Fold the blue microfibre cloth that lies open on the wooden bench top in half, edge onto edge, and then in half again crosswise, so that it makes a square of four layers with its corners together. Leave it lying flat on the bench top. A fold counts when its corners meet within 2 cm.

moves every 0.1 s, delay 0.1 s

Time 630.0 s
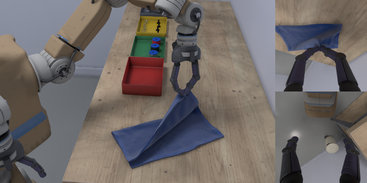C536 R425660371500600500577500563126t500426646i500574647e380586342 L536643451502597477593506536000t500505646i500489646e480575487

hold
hold
hold
L495497503
L493496505
L492495506
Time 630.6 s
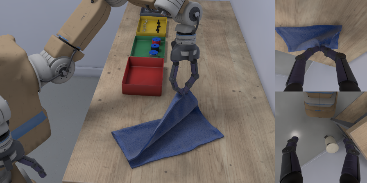C536 R425660371500600500577500563126t500426646i500574647e380586342 L535643452502597477593506536000t500505646i500489646e479575488

L492495506
L492496505500501501500
L493497505
L495497503
hold
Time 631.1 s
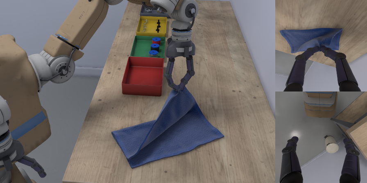C536 R425660371500600500577500563126t500426646i500574647e380586342 L532641455501597477593507535000t500505646i500489647e477574491

hold
hold
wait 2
L500499501
L503500502
L505500503500499499500
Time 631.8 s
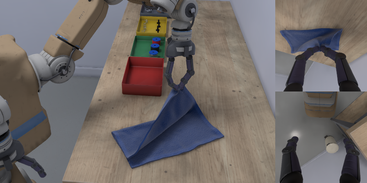C536 R425660372500600500577500563126t500426646i500574647e380586342 L533641455501597477593507535000t500505646i500489647e477574491

L505500504
L504500503
L503500502
L501499501
hold
